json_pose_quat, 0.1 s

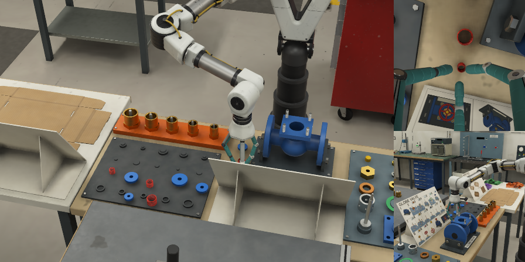R 546 -115 42, 0 0 -100, 27 96 0, 25, tips 0 -19 199, 16 9 199, -16 9 199. Base. Camera 2001 115 1445, -74 -19 -65, -24 97 -2
{"arm": {"position": [0.546, -0.115, 0.042], "rotation": [0.001, 0.134, 0.991, 0.002], "gripper": 0.025, "thumb": [0.000, -0.019, 0.199], "index": [0.016, 0.009, 0.199], "middle": [-0.016, 0.009, 0.199]}, "base": [0.000, 0.000, 0.000]}

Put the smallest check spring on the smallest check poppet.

{"arm": {"position": [0.546, -0.114, 0.033], "index": [0.015, 0.008, 0.199]}}
